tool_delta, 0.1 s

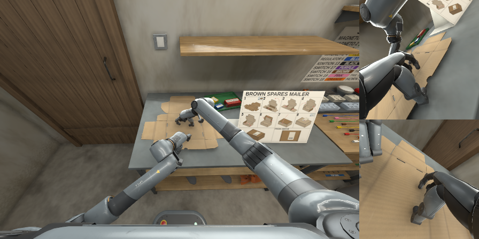R 34 617 518, -2 100 2, -96 -2 29, 34, tips 16 12 111, 27 80 113, 6 44 75, -13 40 67. L 22 602 356, 16 96 23, -53 28 -80, 36, tips 18 -9 112, 27 -80 113, 6 -44 75, -13 -40 67. Base. Head 0 48. Camera 1423, 0 74 67, 100 0 0

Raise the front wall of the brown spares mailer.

R502497525500502499501t499501504i500502502m500500499r500500499 L494490492510500500484t496494498i500500500m500500499r500500501 B500500500
